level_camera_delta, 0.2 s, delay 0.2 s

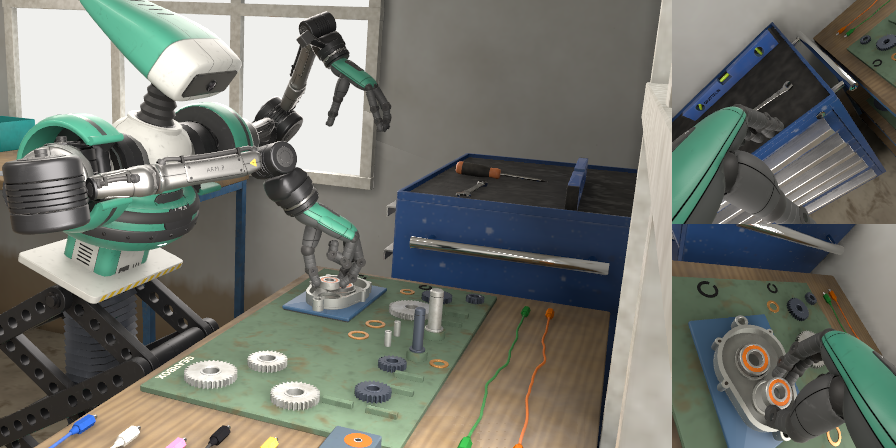R 8 365 1169, 0 100 0, 96 0 28, 27, tips 15 24 124, 24 67 126, 6 67 126, -10 42 56, -22 42 51. L 49 156 1608, 0 100 0, -92 0 39, 96, tips 15 12 123, 21 -106 124, 4 -106 125, -13 -107 122, -28 -104 102. Base. Camera 422, 1 23 97, 100 -5 0

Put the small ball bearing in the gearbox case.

R501516499500500498485t502518495i499490498m500490497r500500500l501499500 L500500500 B500500500
